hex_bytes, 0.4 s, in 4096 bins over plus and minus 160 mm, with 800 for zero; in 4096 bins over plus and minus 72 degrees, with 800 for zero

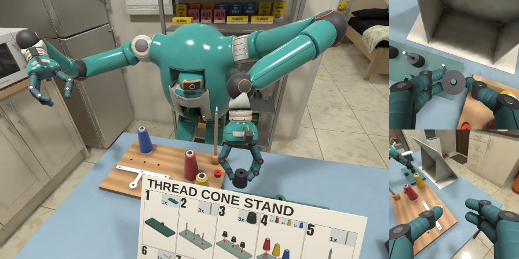R -426 282 563, 51 54 -67, -79 0 -61, 34, tips 0 -26 146, 12 25 147, -12 25 147. L 107 445 383, -1 87 -49, -100 -1 -1, 29, tips 0 24 145, 12 -22 147, -12 -23 147. Base. Camera 1409, -2 60 80, 100 4 0

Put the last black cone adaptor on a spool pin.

800800800800800800BA98008008008008008008008008007E87158BD7FC80181EE21800800800800800800800800800800800800
